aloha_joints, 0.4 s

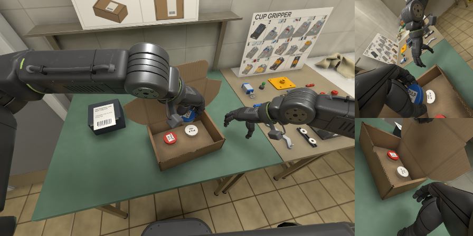R joints 110 81 -122 130 81 -42 5, 414 -240 923, -1 0 -100, 70 71 -1, 69, tips 13 -1 104, 18 80 105, 3 80 105, -11 80 102, -24 80 90. L joints 98 26 -84 124 74 -68 40, 389 -57 1042, 9 5 -99, -47 88 1, 41, tips 13 -11 104, 18 -62 105, 3 -67 105, -11 -65 102, -23 -61 92. Torso joints 692. Base. Camera 130 -7 1357, 63 -4 -77, -7 -100 0
[1.705, 0.451, -1.459, 2.172, 1.289, -1.192, 0.692, 0.50, 0.013, -0.011, 0.104, 0.018, -0.062, 0.105, 0.003, -0.067, 0.105, -0.011, -0.065, 0.102, -0.023, -0.061, 0.092, 1.916, 1.418, -2.129, 2.267, 1.421, -0.733, 0.082, 0.85, 0.013, -0.001, 0.104, 0.018, 0.080, 0.105, 0.003, 0.080, 0.105, -0.011, 0.080, 0.102, -0.024, 0.080, 0.090, 0.692, 0.000, 0.000, 0.000]

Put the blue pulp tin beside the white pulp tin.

[1.585, 0.248, -1.664, 2.054, 0.970, -1.130, 0.913, 0.32, 0.013, -0.034, 0.100, 0.018, -0.053, 0.103, 0.004, -0.058, 0.103, -0.010, -0.061, 0.102, -0.023, -0.061, 0.092, 1.917, 1.417, -2.128, 2.268, 1.421, -0.734, 0.084, 0.85, 0.013, -0.001, 0.104, 0.018, 0.080, 0.105, 0.003, 0.079, 0.105, -0.011, 0.080, 0.102, -0.024, 0.081, 0.090, 0.691, 0.000, 0.000, 0.000]
